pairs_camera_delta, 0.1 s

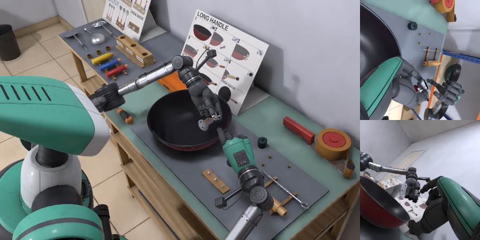R 134 71 1047, -12 -21 97, -35 -91 -24, 47, tips 15 6 122, 15 92 126, 6 44 74, -10 40 66, -22 39 59. L 113 -14 1101, 16 69 -71, -58 -52 -63, 12, tips 15 -27 124, 15 -64 125, 7 -45 63, -10 -42 56, -22 -42 51. Base. Camera 952, -8 -73 -68

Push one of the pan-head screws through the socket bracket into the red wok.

R: position x=-8 y=+17 z=+20 rotation rx=-9.4 ry=+9.6 rz=+3.4 grip=-14 thumb thumb_x=+1 thumb_y=+11 thumb_z=-15 index index_x=+0 index_y=-10 index_z=-13 middle middle_x=+0 middle_y=+0 middle_z=+0 ring ring_x=+0 ring_y=+0 ring_z=+0 little little_x=+1 little_y=+1 little_z=-1 | L: position x=-14 y=-4 z=+10 rotation rx=+11.4 ry=+9.9 rz=-3.2 grip=-12 thumb thumb_x=+1 thumb_y=-12 thumb_z=-3 index index_x=+2 index_y=+12 index_z=-3 middle middle_x=+0 middle_y=+0 middle_z=+0 ring ring_x=+0 ring_y=+0 ring_z=+0 little little_x=+0 little_y=+0 little_z=+0 | base forward=+0 left=+0 turn_left=+0.0
